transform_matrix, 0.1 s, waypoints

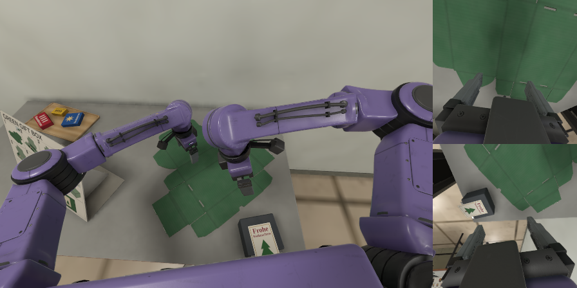R 331 -112 269, -2 -28 -96, 100 -3 -1, 94. L 525 59 123, 0 0 -100, -87 -50 0, 94. Base. Head -7 54. Camera 123 -9 720, 58 -7 -81, -12 -99 0
right matrix: 0.021 1.000 -0.019 0.331 0.961 -0.026 -0.276 -0.112 -0.277 -0.012 -0.961 0.269; gripper: 0.094
left matrix: 0.497 -0.868 -0.004 0.525 -0.868 -0.497 0.001 0.059 -0.003 0.003 -1.000 0.123; gripper: 0.094
base: 0.000 0.000 0.000
head: -0.120 0.949

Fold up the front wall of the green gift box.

right matrix: -0.417 0.909 0.001 0.266 0.907 0.416 -0.065 -0.069 -0.059 -0.026 -0.998 0.224
left matrix: 0.501 -0.866 -0.005 0.524 -0.866 -0.501 -0.006 0.059 0.003 0.008 -1.000 0.122
head: -0.120 0.948
